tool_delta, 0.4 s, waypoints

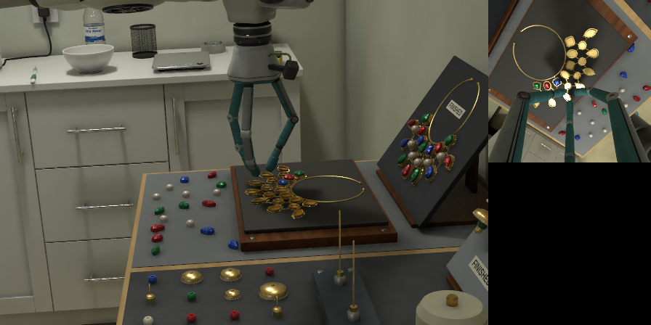R 6 427 1241, 1 100 0, -98 1 -21, 21, tips 0 -17 200, 15 9 199, -15 9 200. Base. Camera 489, -1 32 95, 100 4 0

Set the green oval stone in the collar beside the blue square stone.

R490602517500500500501t500501500i500500500m500500500 B500500500
